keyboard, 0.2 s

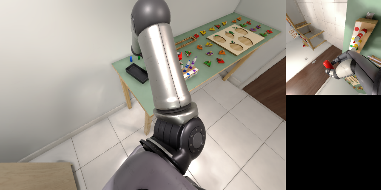R 171 346 433, 88 -46 -13, 45 89 -12, 6, tips 14 27 105, 13 53 105, 5 38 54, -8 36 48. Base. Head -48 58. Camera 580, 0 85 52, 100 0 0

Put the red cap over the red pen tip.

> a2 f2 s2 k10 q5 x6
